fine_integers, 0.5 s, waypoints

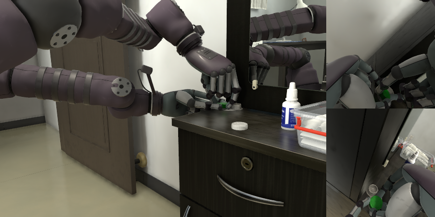R 776 -400 639, 25 -4 -97, -17 -99 0, 10, tips 15 24 139, 14 61 140, 7 37 66, -9 36 58, -23 35 52. L 775 -395 633, 3 -99 -12, -100 -3 0, 9, tips 15 -26 138, 15 -64 140, 7 -38 66, -9 -37 57, -23 -36 52. Camera 93 -680 789, 81 54 -21, 55 -84 -4
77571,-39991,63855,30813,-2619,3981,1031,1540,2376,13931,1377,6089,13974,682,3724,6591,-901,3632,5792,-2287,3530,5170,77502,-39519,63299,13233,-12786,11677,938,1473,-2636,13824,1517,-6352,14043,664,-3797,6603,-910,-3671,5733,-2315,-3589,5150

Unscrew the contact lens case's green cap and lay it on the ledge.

78046,-40147,63628,30896,-1951,4112,0,2028,6853,11942,2203,1646,11481,684,3733,6593,-900,3640,5795,-2308,3447,5249,77670,-39506,63258,13447,-12649,11845,0,1873,-6636,12124,2217,-1652,11343,666,-3795,6612,-909,-3679,5736,-2314,-3593,5144
